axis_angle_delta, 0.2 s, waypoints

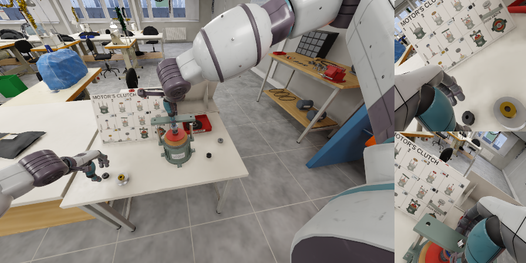R 699 -174 258, 1 1 -100, 95 -31 0, 36, tips 22 29 153, 33 85 154, 9 86 154. L 728 207 56, 1 0 -100, -95 31 -1, 53, tips 22 -20 153, 34 -93 155, 9 -93 154. Camera 212 -39 631, 65 -35 -68, -47 -88 0

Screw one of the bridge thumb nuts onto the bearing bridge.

right position: -0.1 0.0 -0.5; rotation: 0.24 -0.97 0.07 0.1; gripper: 2.2; thumb: 0.2 2.1 -0.5; index: -0.1 -1.3 -0.3; middle: -0.1 -1.0 -0.3
left position: 0.0 0.0 0.0; gripper: 5.2; thumb: 0.0 -0.2 0.0; index: -0.1 -0.1 0.0; middle: 0.0 -0.1 0.1
